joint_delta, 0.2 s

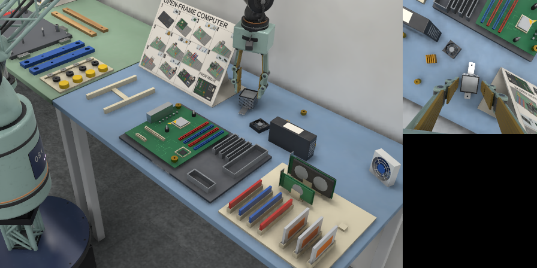R joints -13 44 89 0 47 -53, 861 198 857, -1 0 -100, -91 41 0, 72. Torso joints 20. Base. Camera 700 -1223 1744, 0 79 -61, 100 1 1

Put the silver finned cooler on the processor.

R500507507500481500500 B500500500
